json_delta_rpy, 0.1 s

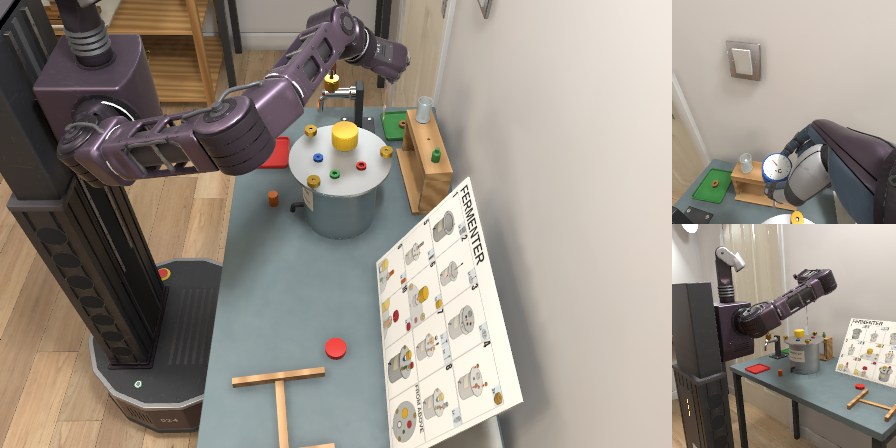R 573 50 1112, 7 57 -82, 99 -12 0, 21, tips 12 16 104, 13 61 105, 5 38 53, -9 34 48, -18 34 44. Base. Camera 453 -858 1722, 2 65 -76, 100 -2 1

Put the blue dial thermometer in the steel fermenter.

{"arm": {"position": {"x": -20.9, "y": -9.3, "z": 5.8}, "rotation": {"roll": -0.1, "pitch": -0.4, "yaw": 2.9}, "grip": 0.07}}
